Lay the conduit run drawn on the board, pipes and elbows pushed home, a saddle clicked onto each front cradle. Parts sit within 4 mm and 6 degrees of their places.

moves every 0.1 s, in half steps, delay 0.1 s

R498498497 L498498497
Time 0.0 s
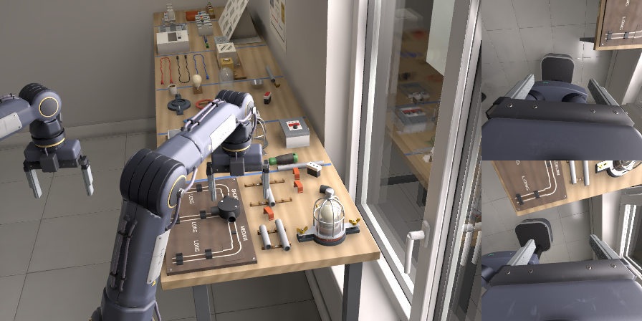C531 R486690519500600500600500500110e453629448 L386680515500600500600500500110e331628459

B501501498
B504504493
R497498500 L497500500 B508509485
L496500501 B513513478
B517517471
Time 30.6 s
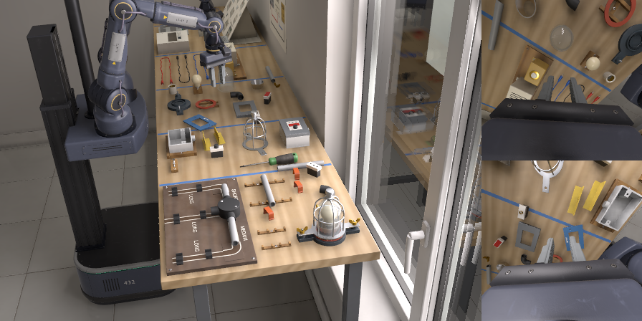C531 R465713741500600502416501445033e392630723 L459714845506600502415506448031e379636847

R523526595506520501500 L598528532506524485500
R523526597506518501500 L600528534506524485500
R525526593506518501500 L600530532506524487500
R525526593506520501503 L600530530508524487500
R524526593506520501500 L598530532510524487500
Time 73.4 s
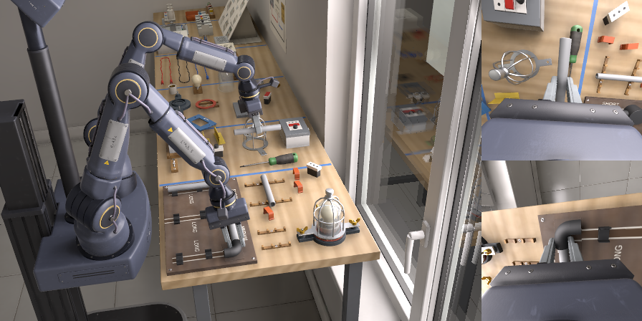C531 R480752550518597487402516486024e422632558 L499728670515599502515500401018e417640668

R496498512
R497498510
R497498510
R498500512
R498500512
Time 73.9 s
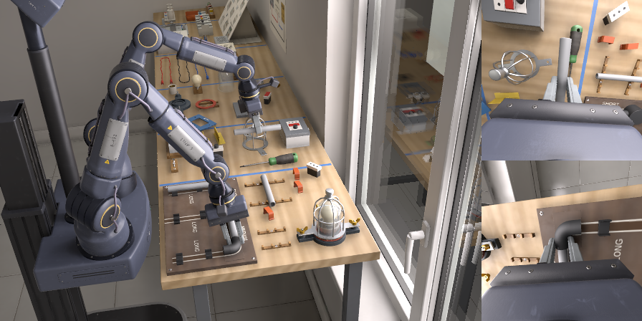C531 R480752553518598487402516486024e422633560 L499728670515599502515500401018e417640668

R497498510
R497498506502500498500
hold
hold
R497498504500500500513
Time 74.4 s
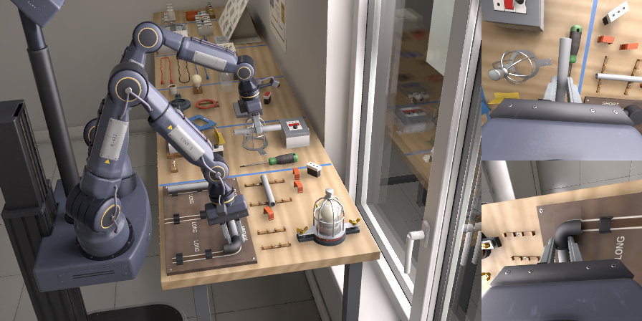C531 R480753554519597487402517487024e422633561 L499728670515599502515500401018e417640668

R498496502
hold
hold
R498500498
hold
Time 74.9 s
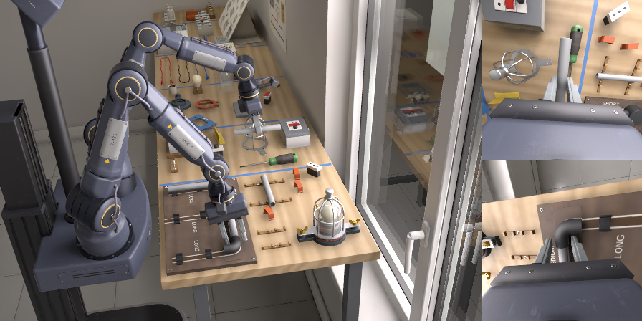C531 R480752554519597487402517487037e421632561 L499728671515599502515500401018e417640668

hold
hold
R493466495 L473500464
R490434488 L448502427
R489424478502500502500 L438500414
R495434465503500505500 L440502416500502500500
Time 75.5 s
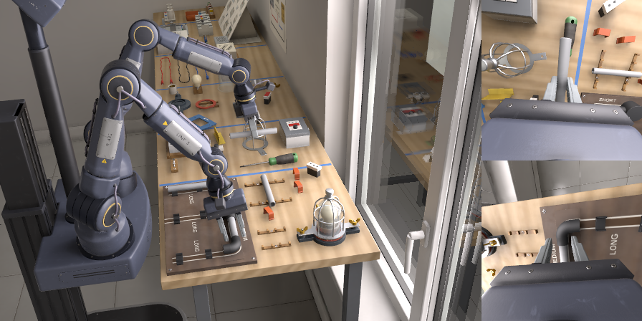C531 R479743553519597488402517486037e413628554 L492728661516599503515500401018e411635665

R503444452505500507500 L442504416
R507452438506500511500 L442502416
R509456427508500513500 L440502416
R512462419510500514500 L438502416
R511470425508500513500 L440504418
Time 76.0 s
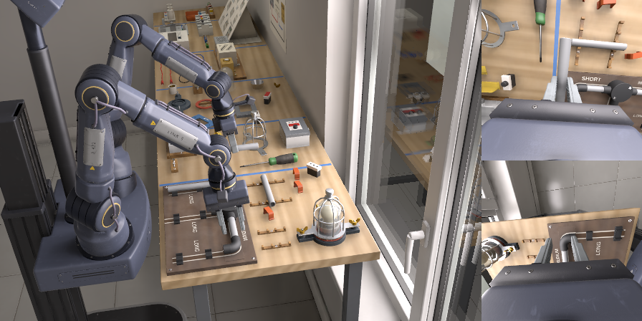C531 R480729537509599494401509487037e410627538 L476729638516599503514500401018e403631660

R512476431508500513500 L440506416
R511496441507500509500 L440508416
R507514453503500507500 L441510418
R502512474 L441514420
R501504492500500500500 L441514418
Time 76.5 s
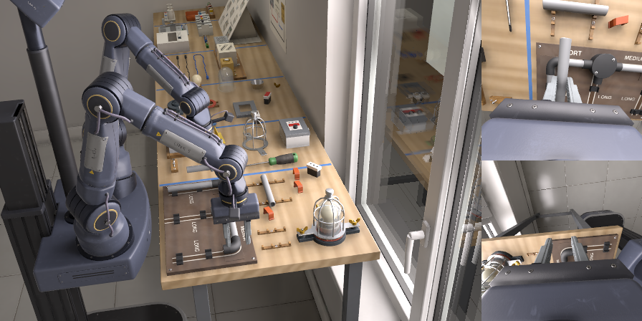C531 R483728520500600500401500488037e417630536 L460732615516599503515500401018e400629652

L440514418
R498498502 L441516420
L446520427
L453526436
L463540452
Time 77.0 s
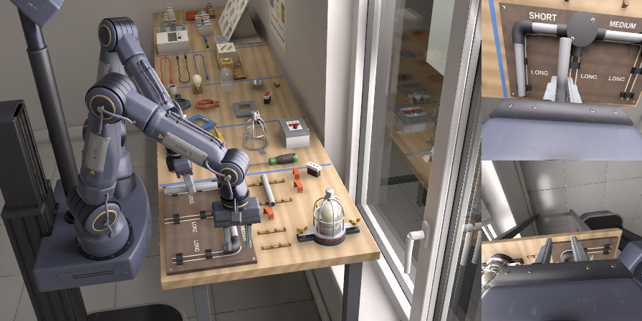C531 R483728520500600500401500487037e417630536 L445737594516599503514500401018e401629639

L473550464
L483542481
L493526495
L498514500
L500508502
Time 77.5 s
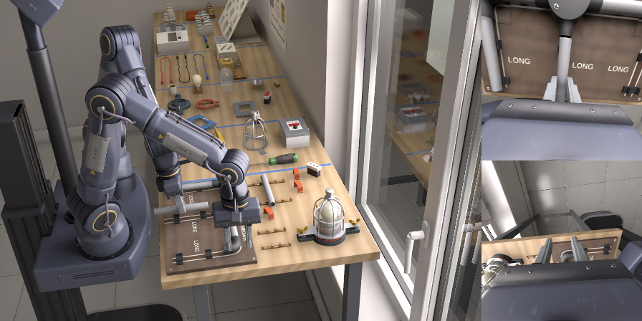C531 R483728520500600500401500488037e417630536 L440747587515599502514500401018e404631630

hold
hold
L498498502
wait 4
R499498504
hold
hold
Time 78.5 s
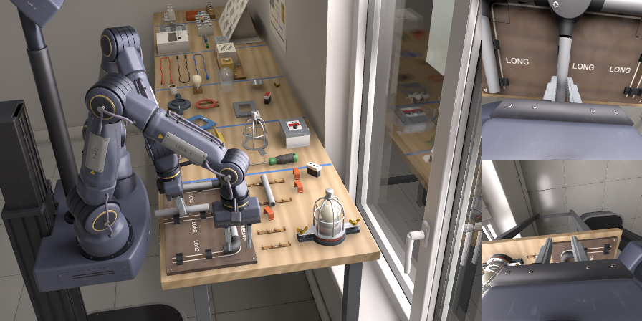C531 R483728520500600500401500488037e417630536 L440748587515599502514500401018e404631630

hold
L498502502
L498506502
L498510502
L500510502
L500510502
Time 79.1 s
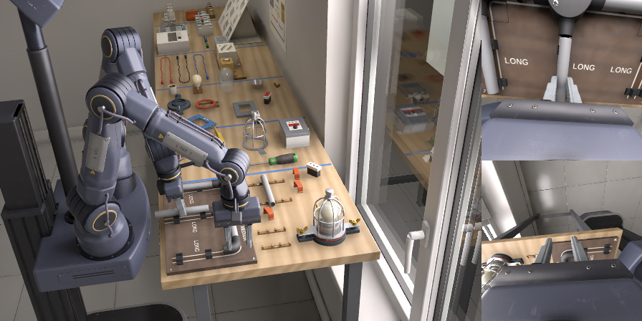C531 R483728520500600500401500488037e417630536 L440750587515599502514500401018e405632629

L498510502
L500510502
L504508503
L506504501
L508502501
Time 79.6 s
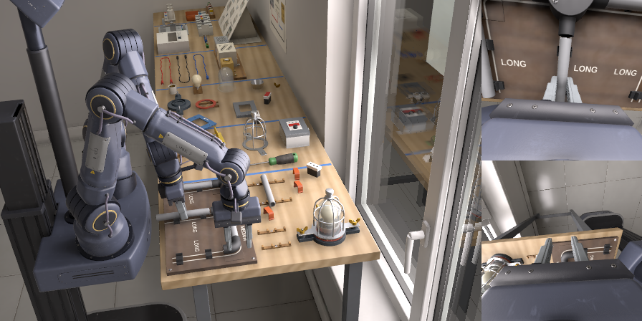C531 R483728520500600500401500488037e417630536 L441752587515599502514500401018e407633627

L510500503
L510500503
L512500504
L510500503
L510500503
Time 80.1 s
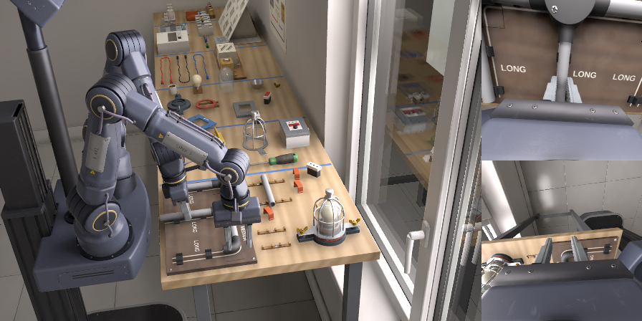C531 R483728520500600500401500488037e417630536 L444753588515599502514500401018e408633627

L510500503
L510500503
L508500503
hold
hold
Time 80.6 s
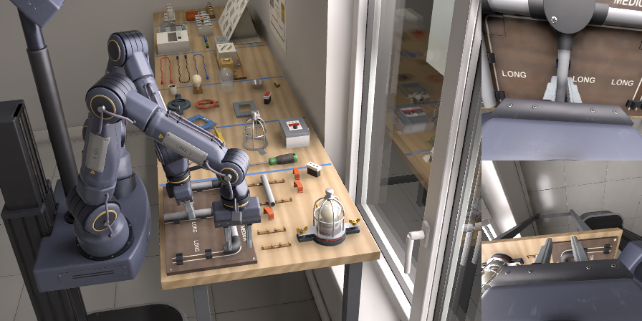C531 R483728520500600500401500488037e417630536 L446753588515599502514500401018e409634627

hold
L502500500500500498513
L500498500
hold
hold
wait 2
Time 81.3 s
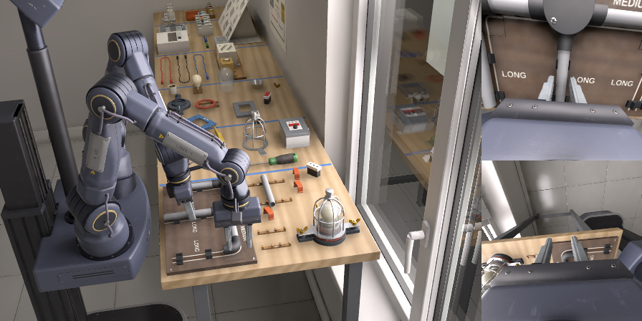C531 R484728520500600500401500488037e417630536 L447752588516599503514500401031e409634627

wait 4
L497500504
hold
hold
L498498502
hold
R499498508 L498492502
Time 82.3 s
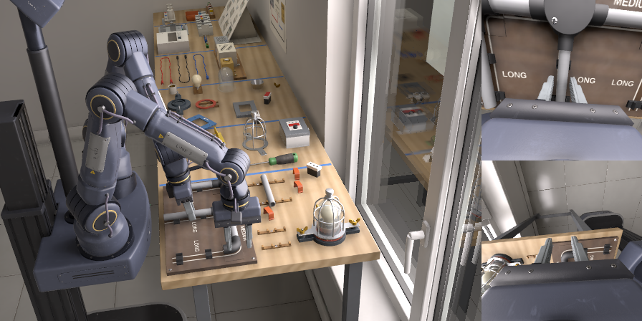C531 R483728520500600500401500488037e417630536 L446752588516599503514500401031e409634627

R505498545 L497464506
R514500585 L496436514
R517500604500498500500 L495432532500500502500
R518500608 L495442550
R518502606 L492456568499500504500
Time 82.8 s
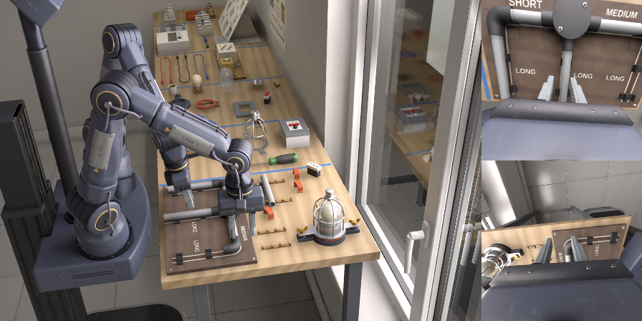C531 R487728538500600500401500487037e420630545 L446740593515599502514500401031e402629640

R517502604 L489468583499500504500
R518502606 L490478596499500504500
R518500606 L489482601499500504500
R517500602 L489484599499500506500
R516502606500498498500 L487482603
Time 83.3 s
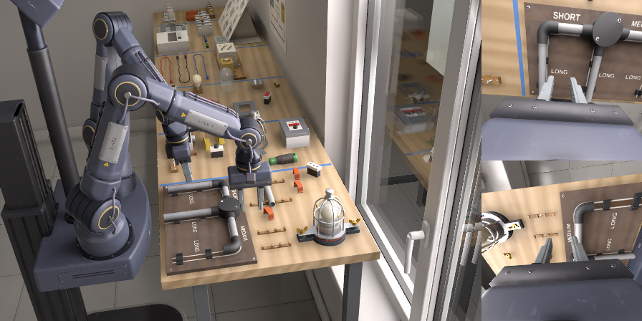C531 R493729569500600500401500487037e425634560 L444732620511599501514499401031e390627660

R519502604 L488482603501500504500
R517502600 L489482599501500504500
R517502600 L489484598501500506500
R517502600 L489484599
R519502602 L491482600501500504500
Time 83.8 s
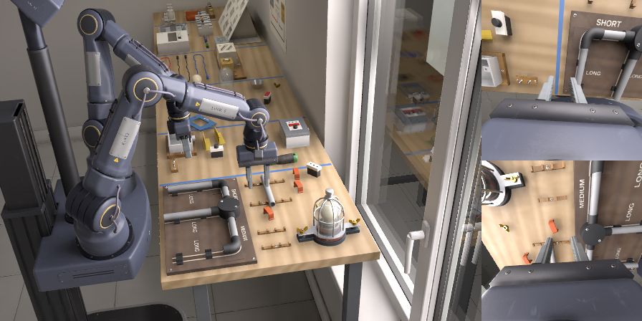C531 R498730595500600500401500486037e430641575 L441728645507600500514499401031e374629672

R518504598 L489482599501500504500
R517510590500498500500e520548556 L489482601501500504500
R513520577 L489482599499500504500
R509536558 L490486592499498506500
R507548537 L492494582501498506500
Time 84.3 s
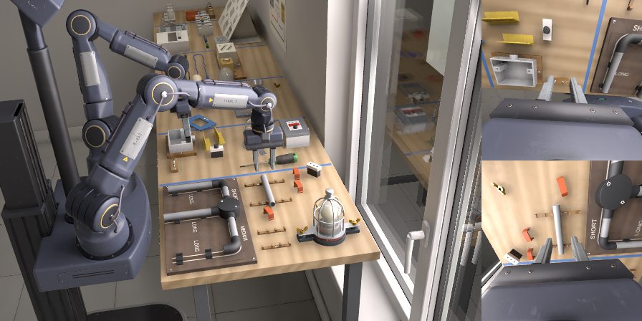C531 R503734620500600499401500485037e435653589 L439724673503600499514499401031e367630674

R504542517 L494512566
R501528504 L494526552
R498514498 L496522528
R499508496
hold
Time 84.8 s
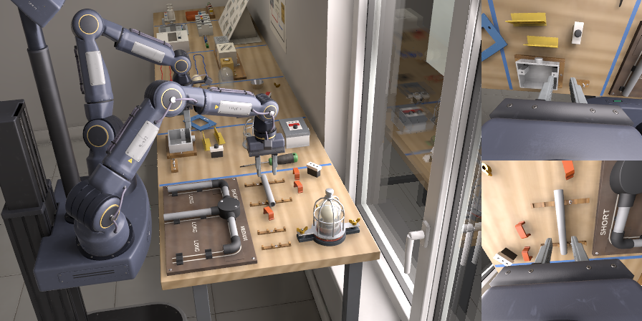C531 R504742623500600499401500485037e437657591 L438728687501600500515499401031e370630673

hold
L498498498
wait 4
R499498496 L499498494
R499498494
hold
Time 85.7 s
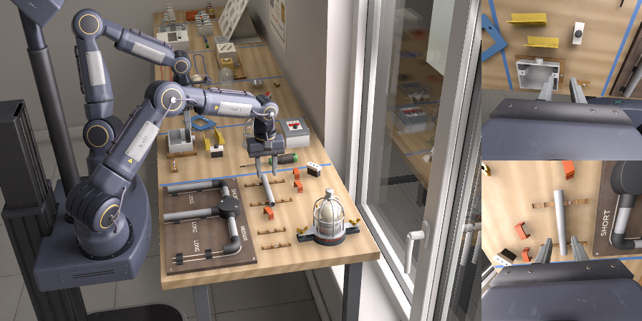C531 R504743623500600500401500485037e437657591 L438728686501600500515500401031e370630673

hold
L500498498
R498502498
R498520498
R498544498502500500500
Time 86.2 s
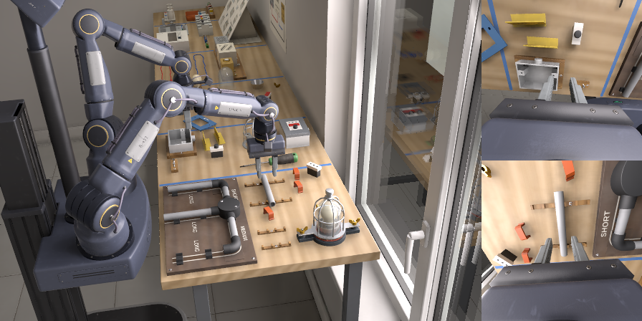C531 R504744623500600500401500485037e438658591 L438728686501600500515500401031e371630673

R498554498
R498554498
R498538498
R498520498
R498506498
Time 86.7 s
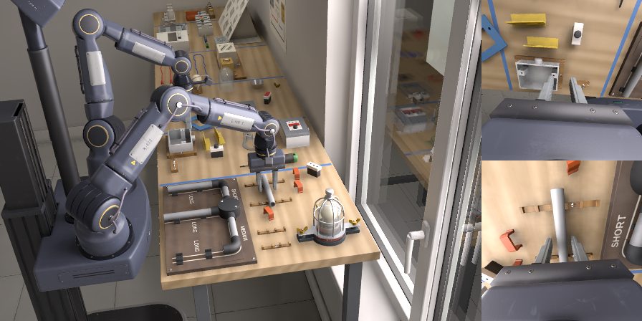C531 R504756623500600500401500485037e440662593 L438728686501600500515500401031e371630673

hold
hold
R498498498500500500462
hold
hold
hold
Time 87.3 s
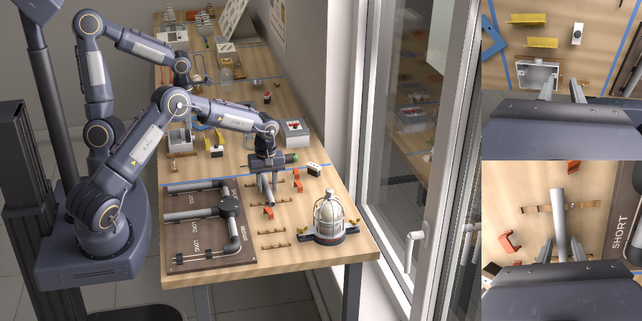C531 R504757622500600500401500485022e440662593 L438728686501600500515500401031e371630673

hold
hold
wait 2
R498458498 L535500471500500500503
R498418498 L573500446500498500505
R499406496 L588500436500496502500
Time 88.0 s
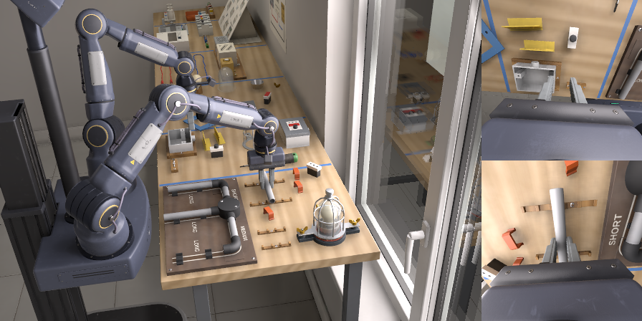C531 R504748622500600500401500485018e438658591 L446728681500600500515500401036e378629672

R495416493 L590502437500494500500
R485426482500490500500 L588502438500494498500
R473436462500478500500 L588502436500496498504
R457462437500466500500 L586500436500496500500
R443488419500456500500 L586500438500494500503
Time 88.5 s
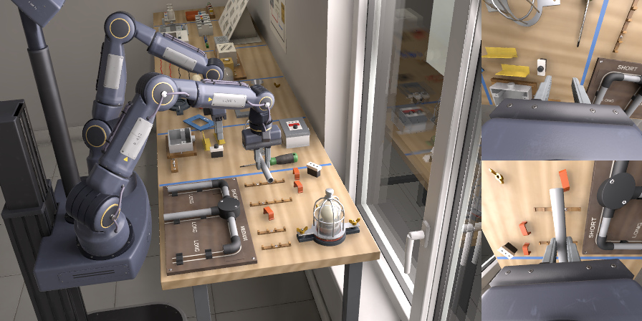C531 R499731615500600501404501471018e431646583 L470729664500600500520500402040e402632665

R437498410500450500500 L588502436
R435500407500450502500 L588502436500496498500e578528453
R437500410498452502500 L586502438500496498500
R437500410498452500500 L586500440500496498505
R437502410500450500500 L588502440500494500500
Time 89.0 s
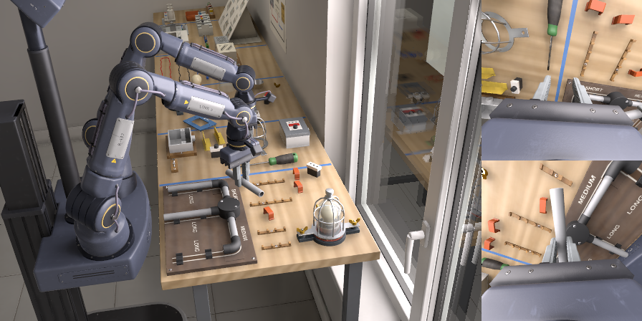C531 R481731590500600501428501430018e420632561 L495730647500600500524501403048e423640653

R438506412500452502500 L586502440
R439510410498450500500 L588502438500496498500
R438512412498450500500 L586502440498494498505
R438512414498452500500 L581504443
R440512414500452500500 L574510450500496498500
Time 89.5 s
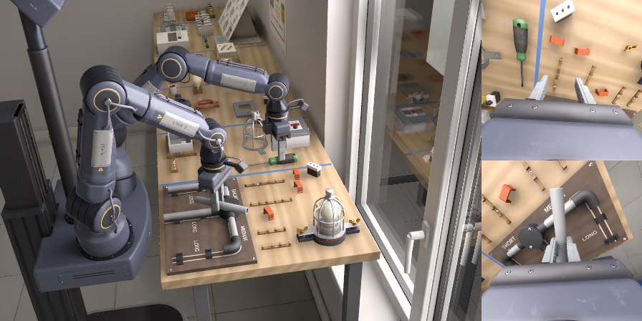C531 R465734566500600501467501406018e409627538 L518731631499600500528500404053e442657641

R438514414500450502500 L563524457500496498500
R442516416498452502500 L547536469
R446522427498454500500 L529534484
R456532441498460500500 L509524495
R470548459498476500500 L500514502
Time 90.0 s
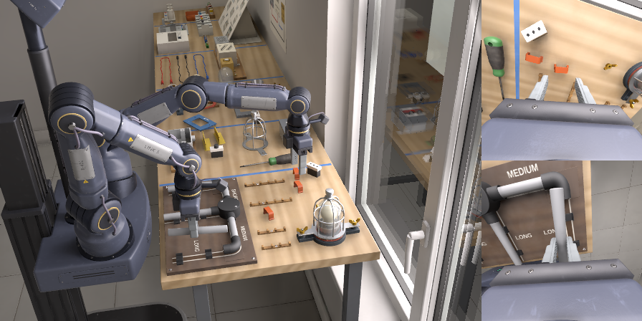C531 R450740545500600501511501401018e397629520 L529739623499600500530500405053e452675635

R480560473 L497508504
R490540488
hold
hold
hold
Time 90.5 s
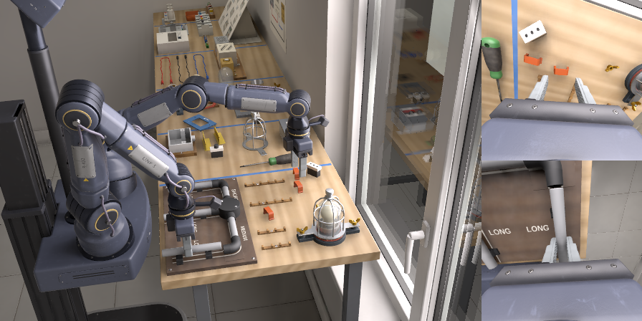C531 R448749542500600500515500401018e402628524 L529740623500600500530500405053e452675635

hold
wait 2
R498500502
R499500504 L497498504
hold
L495500503
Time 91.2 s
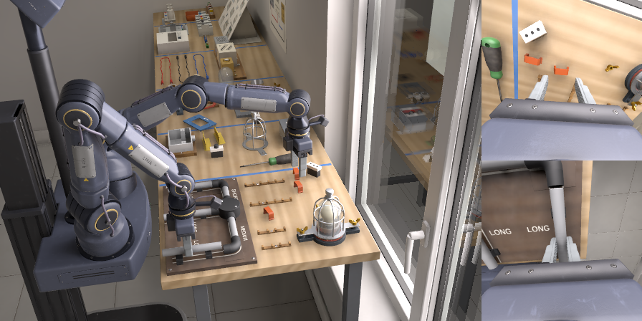C531 R448749542500600500514500401018e403628525 L529740624500600500530500405053e452674636

R498498502
L498498502
L498506502
L496530501500498500500
L496548501
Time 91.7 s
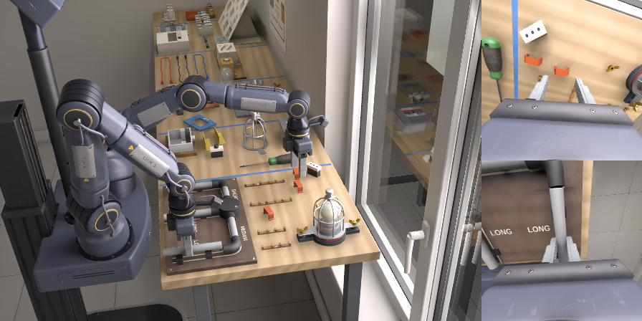C531 R448749542500600500514500401018e403628525 L529743624500600500530500405053e452674636

L498556502
L498548502
L496530501
L498510500
L498502500
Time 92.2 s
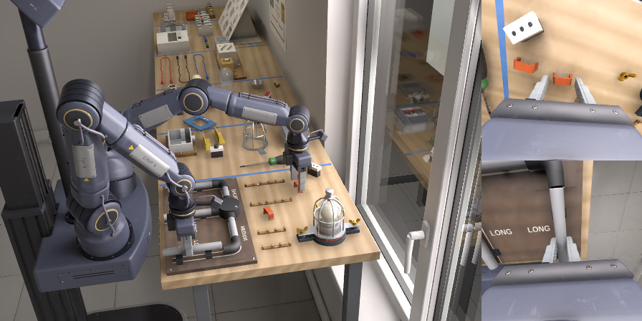C531 R448749542500600500514500401018e403628525 L529753624500600500531500405053e453677636

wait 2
L498498502500500500460
L498498502500500500460
L498498502500500500460
hold
L498498500500500500460
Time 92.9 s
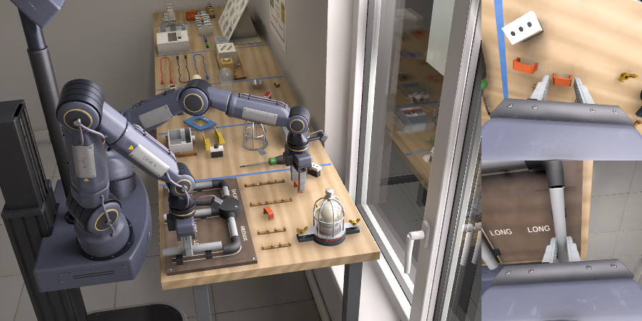C531 R448749542500600500514500401018e403628525 L529753624500600500531500405037e453677636

L496502499500500500490
L498500500500500500490
L498500502500500500490
hold
hold
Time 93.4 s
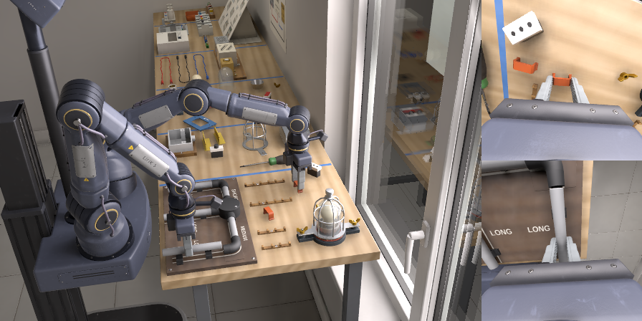C531 R448749542500600500514500401018e403628525 L529753624500600500531500405036e453677636

hold
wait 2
L498460502
R496496501 L496422501
L493404503
L491412509
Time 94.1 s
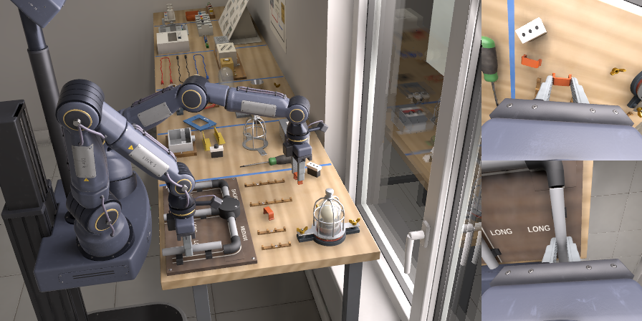C531 R448749542500600500514500401018e402628524 L528740624500600500531500405036e451673636

L485424522500502500500
L475438535500504500500
L462452553500506500500
L453466568500508502500
L445478581500508502500
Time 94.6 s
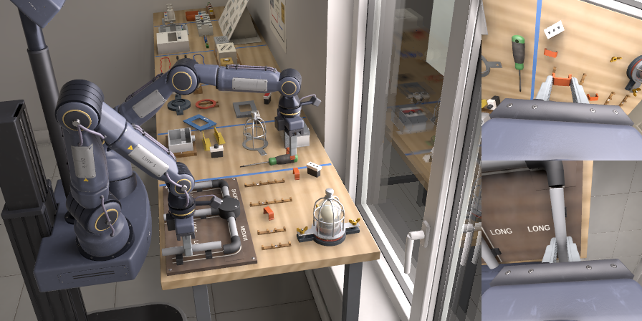C531 R448749542500600500514500401018e402628524 L521725636500600500527500404036e443659643

L440484588500508500500
L438488588500508500500
L439488586500510502500
L443490582500510502500
L448496575500508502500
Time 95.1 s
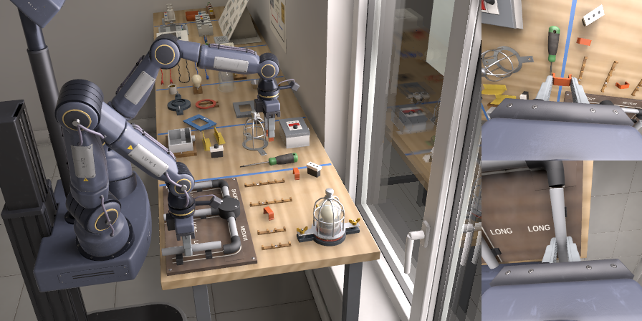C531 R448749542500600500514500401018e402628524 L504722661499600500517500402036e429645657

L454512564500506500500
L464526551500504500500
L477520529
hold
L498498500
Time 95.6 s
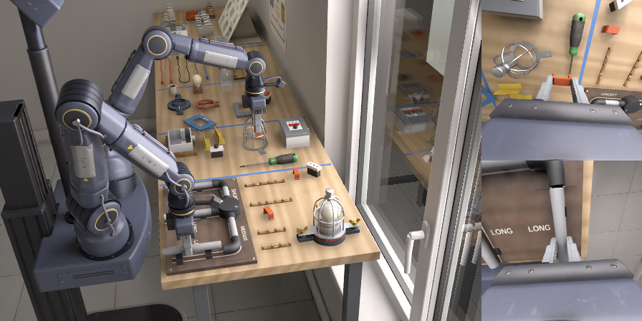C531 R448748542500600500514500401018e402628524 L498726670499600500515500401036e424643663

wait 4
R498498498 L500498498
hold
hold
hold
R498500500
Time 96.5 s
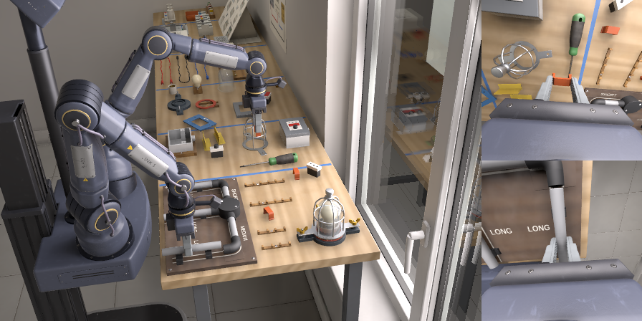C531 R448748542500600500514500401018e402628524 L498726670499600500515500401036e424643663

R498504500
R498508500e514498516
R498510500
R498510502
R498510500
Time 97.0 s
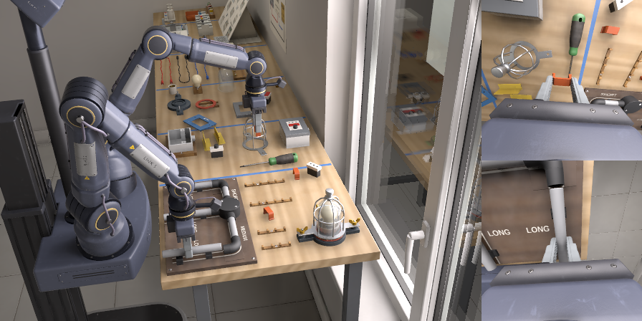C531 R448751542500600500514500401018e405628527 L498726670499600500515500401036e424643663

R498510500
R500510500
R504506503
R508504503
R508502501
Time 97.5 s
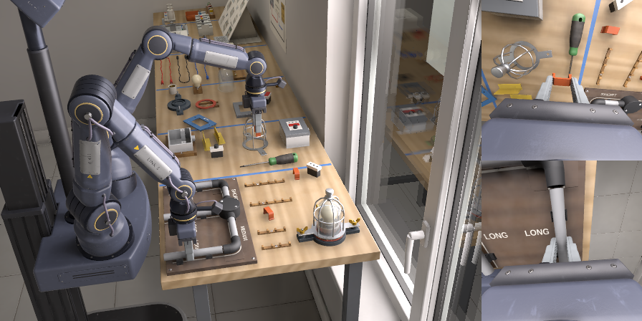C531 R449753543500600500514500401018e409628530 L498726670499600500515500401036e424643663

R510500501
R510500501
R510500501
R510500501
R510500501
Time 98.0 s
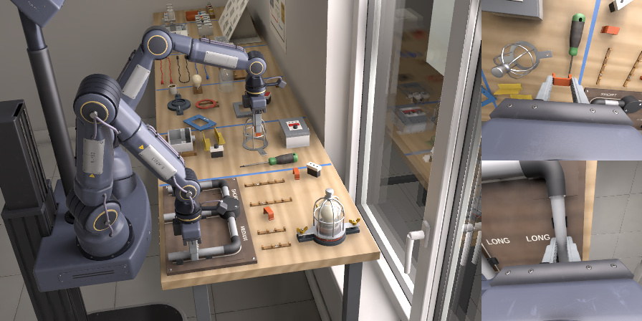C531 R452753543500600500514500401018e411629531 L498726670499600500515500401036e424643663

R510500501
R508500501
R510500501
R510500501
R508500501
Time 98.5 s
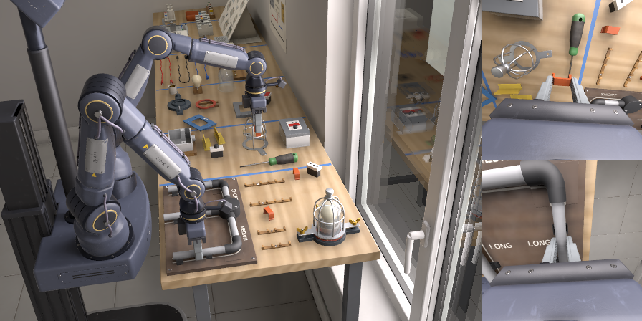C531 R455753543500600500514500401018e413629532 L498726670499600500515500401036e424643663

hold
hold
R500498502 L498500500
R496496501
R491494503
R490496502
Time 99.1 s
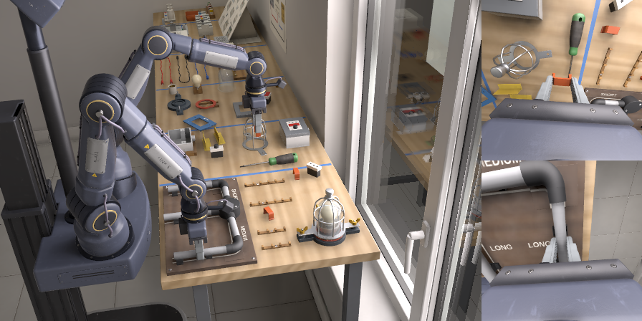C531 R455753543500600500514500401018e413629532 L498726670499600500515500401036e424643663

R490498500
R494500499
R498502498500498500513
hold
hold
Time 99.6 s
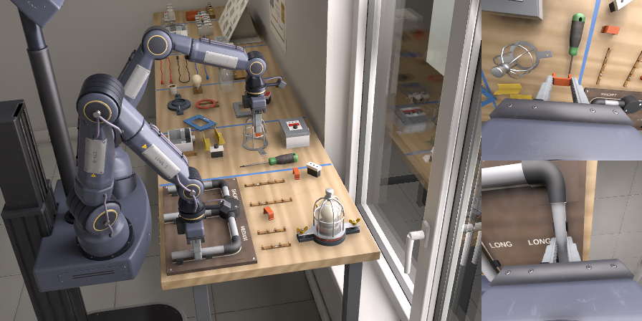C531 R454753543500600500515500401018e413629532 L498726670499600500515500401036e424643663

hold
hold
hold
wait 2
R498458498 L471498465
R499418496 L444500429
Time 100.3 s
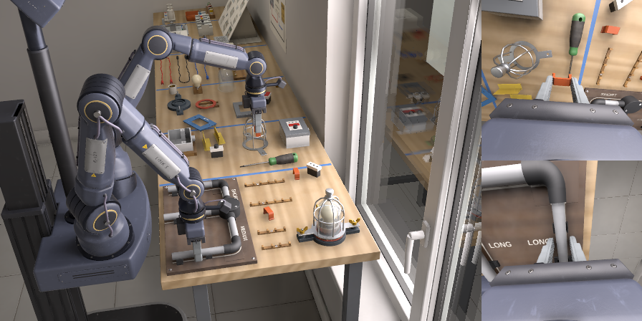C531 R454753543499600500515500401031e409628530 L498726670499600500515500401036e423641662

R498408486 L431496411
R504422476 L436500416
R514428460 L438502416
R521438440 L436502416
R523454425 L436502417
